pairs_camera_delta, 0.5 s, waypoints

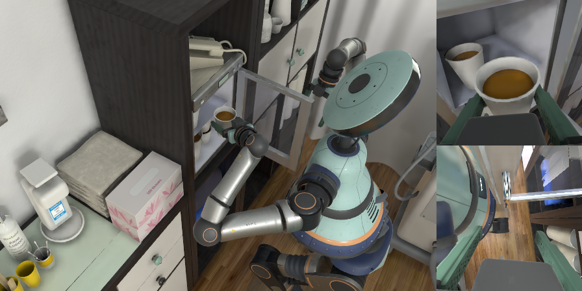R 332 -103 1505, -25 79 56, -69 -55 47, 80. L 19 -82 1406, -41 -36 84, 90 -31 31, 64. Camera 1230, 2 -67 -74

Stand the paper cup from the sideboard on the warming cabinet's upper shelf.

R: position x=+0 y=+0 z=+0 | L: position x=-43 y=-90 z=+85 rotation rx=+0.5 ry=-6.3 rz=-7.0 grip=-2
